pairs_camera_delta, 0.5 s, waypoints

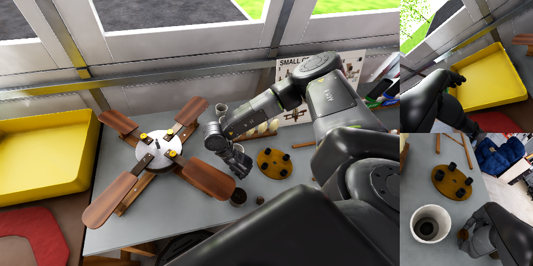R 147 145 684, 0 61 79, 94 27 -20, 8, tips 15 30 124, 15 62 125, 7 43 71, -10 40 63, -21 39 57. L -523 68 351, 0 61 79, 47 70 -54, 96, tips 15 12 123, 21 -106 124, 4 -106 125, -13 -107 122, -28 -104 102. Base. Head -28 52. Camera 646, 0 -61 -79

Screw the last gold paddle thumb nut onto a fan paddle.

R: position x=-7 y=-59 z=-76 rotation rx=+0.0 ry=-1.8 rz=-2.2 grip=-8 thumb thumb_x=+2 thumb_y=+21 thumb_z=-7 index index_x=+3 index_y=-19 index_z=-7 middle middle_x=+0 middle_y=+0 middle_z=-5 ring ring_x=+0 ring_y=+0 ring_z=-4 little little_x=+0 little_y=+1 little_z=-4 | L: position x=+0 y=+0 z=+0 | base forward=+0 left=+0 turn_left=+0.0 | head pan=+0.1 tilt=-0.1
